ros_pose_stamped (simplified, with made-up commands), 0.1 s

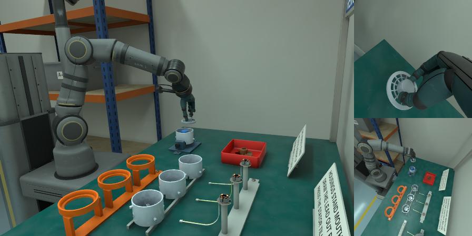R 399 273 80, 0 0 -100, 16 99 0, 11, tips 13 23 104, 13 56 105, 5 37 56. Base. Camera 708 -622 313, -36 90 -24, 93 36 -6
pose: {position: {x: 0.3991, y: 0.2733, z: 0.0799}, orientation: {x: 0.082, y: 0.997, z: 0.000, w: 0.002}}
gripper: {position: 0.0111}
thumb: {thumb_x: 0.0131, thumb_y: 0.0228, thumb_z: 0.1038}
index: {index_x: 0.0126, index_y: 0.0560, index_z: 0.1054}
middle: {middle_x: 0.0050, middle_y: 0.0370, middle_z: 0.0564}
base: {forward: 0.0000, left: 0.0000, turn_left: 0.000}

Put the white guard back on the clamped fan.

pose: {position: {x: 0.4071, y: 0.2331, z: 0.1005}, orientation: {x: -0.110, y: 0.994, z: 0.000, w: -0.002}}
gripper: {position: 0.0000}
thumb: {thumb_x: 0.0138, thumb_y: 0.0321, thumb_z: 0.1013}
index: {index_x: 0.0139, index_y: 0.0460, index_z: 0.1030}
middle: {middle_x: 0.0050, middle_y: 0.0370, middle_z: 0.0544}
